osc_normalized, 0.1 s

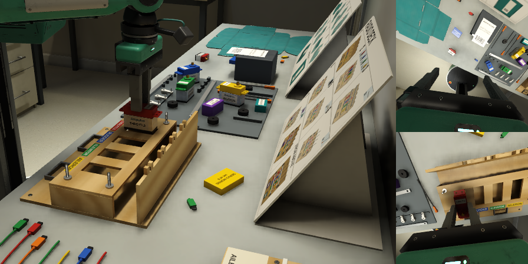R 426 -491 109, -2 0 -100, -29 -96 0, 28. L 562 110 319, 0 0 -100, 0 -100 0, 110. Base. Camera 526 -1298 431, 2 90 -43, 100 0 3

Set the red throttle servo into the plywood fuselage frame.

[0.000, 0.000, -0.010, 0.004, -0.004, -0.006, 1.00, 0.000, 0.000, 0.000, 0.000, 0.000, 0.000, -1.00, 0.000, 0.000, 0.000]
